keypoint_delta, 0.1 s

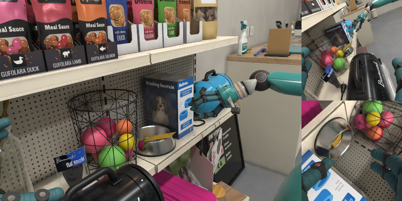R 154 310 783, -88 46 11, -46 -76 -46, 60, tips 0 -39 145, 12 38 147, -12 38 146. L -194 176 288, 53 18 83, 72 42 -55, 126, tips 0 75 145, 12 -74 147, -12 -74 147. Camera 479, -2 32 95, 100 5 0

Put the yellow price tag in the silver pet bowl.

R501499499502503502498496498t500500500i500501500m500500500 L500500500
